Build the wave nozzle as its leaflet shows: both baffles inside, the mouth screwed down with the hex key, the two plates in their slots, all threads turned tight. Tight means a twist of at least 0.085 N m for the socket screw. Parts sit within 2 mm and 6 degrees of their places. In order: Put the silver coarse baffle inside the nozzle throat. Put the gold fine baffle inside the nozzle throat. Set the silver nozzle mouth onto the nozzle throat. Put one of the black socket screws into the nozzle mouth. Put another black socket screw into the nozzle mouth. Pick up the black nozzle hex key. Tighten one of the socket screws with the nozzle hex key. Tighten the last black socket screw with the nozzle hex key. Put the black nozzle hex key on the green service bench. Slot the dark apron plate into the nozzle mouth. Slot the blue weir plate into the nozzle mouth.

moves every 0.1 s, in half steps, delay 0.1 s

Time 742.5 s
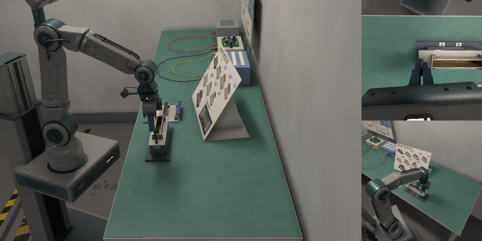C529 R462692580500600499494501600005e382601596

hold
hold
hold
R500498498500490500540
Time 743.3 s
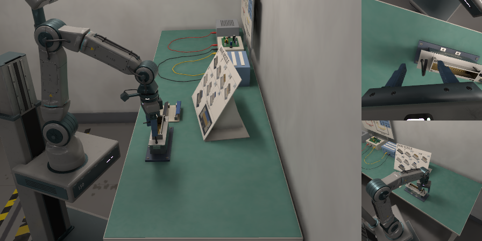C529 R463692579500600500449500586098e383602595

R510500492500382500500
R511500494500382500500
R513500498500382500500
R512500500500382500500
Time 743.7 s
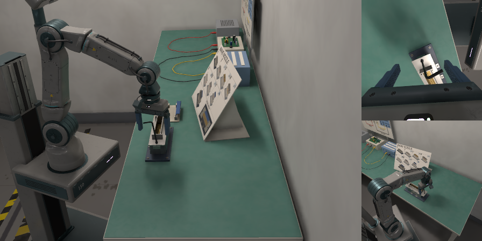C529 R465692577499600500401499515100e386602595

R512500502500382500500
R511500504500382498500
R511500508500382498500
R508500510498382500500
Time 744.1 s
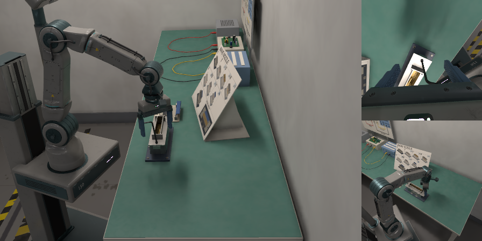C529 R468692578500600500426500433100e387602594

R506500511498382500500
R502500513500382500500
R500500512500382500500
R498500512500382500500
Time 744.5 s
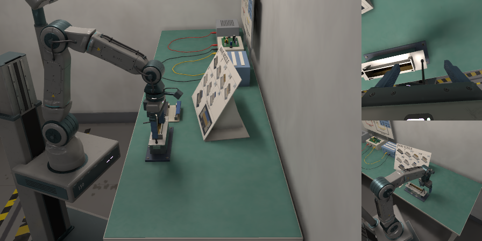C529 R469692580500600500505500400100e387602594

R494500511500382500500
R492500511500382500500
R490500508498382500500
R489500506498382500500
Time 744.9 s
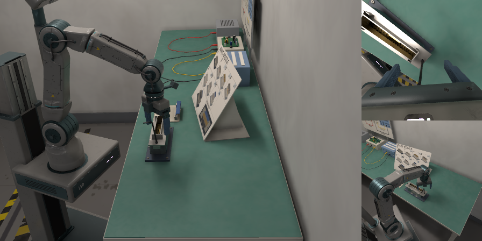C529 R467692583500600500581500441100e386602595

R487500502500382500500
R488500500500382500500
R488500498500382500500
R489498496500382500500
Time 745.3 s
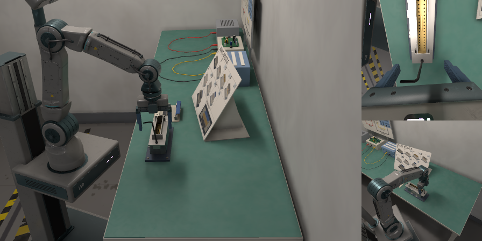C529 R465692583500600500597500526100e383602595

R489500492500382500500
R492500490500390500460
R495500495500430500460
R498500500500480500460
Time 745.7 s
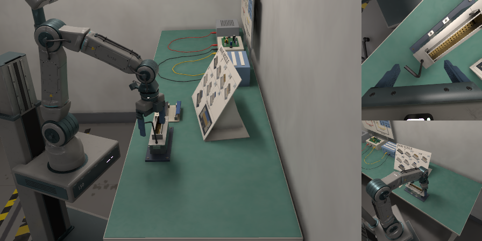C529 R463692582499600500547500588085e382601595

R503500505500544500460
R507500507500594500460
R509500508500614500469
R511500506500618500500
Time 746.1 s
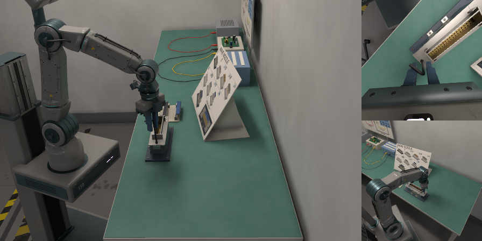C529 R464692583500600500578500562008e383602595

R511502504500620500500
R512502500500620500500
R513502498500618500500
R511502494500618500500
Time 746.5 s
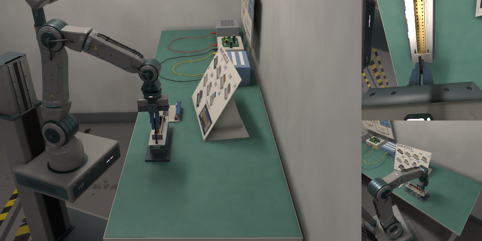C529 R466692583500600499598500478005e385602595

R510502492500618500500
R508502491500618500500
R506502489500620500500
R502502488500620500500
